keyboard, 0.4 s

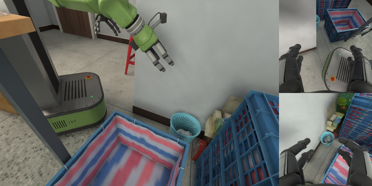R 103 211 460, 68 72 14, 13 6 -99, 74, tips 18 -48 147, 18 42 147, -18 42 147, -18 -42 147. L -190 237 885, 37 72 -59, -73 -16 -67, 126, tips 18 74 147, 18 -74 147, -18 -74 147, -18 74 147. Camera 856, 3 64 77, 100 -5 0

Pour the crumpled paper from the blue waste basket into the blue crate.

R> d94 r3 s13 i1 e17 x14 thumb 0 4 0 index 0 -2 0 middle 0 -2 0 ring 0 2 0 L> d17 r15 w6
